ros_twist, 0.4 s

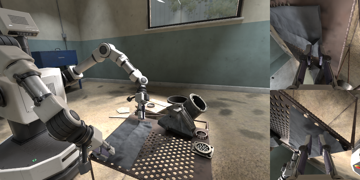R 669 -100 442, 20 52 -83, -78 -44 -45, 16. L 680 200 441, 22 -60 -76, 21 80 -57, 16. Camera 957 -412 814, -43 85 -30, 90 43 -6

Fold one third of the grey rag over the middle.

right_twist: {linear: {x: 0.026, y: 0.013, z: 0.038}, angular: {x: -0.42, y: -0.37, z: 0.46}}
right_gripper: {position: 0.016}
left_twist: {linear: {x: 0.024, y: -0.017, z: 0.036}, angular: {x: 0.76, y: -0.96, z: -1.27}}
left_gripper: {position: 0.016}
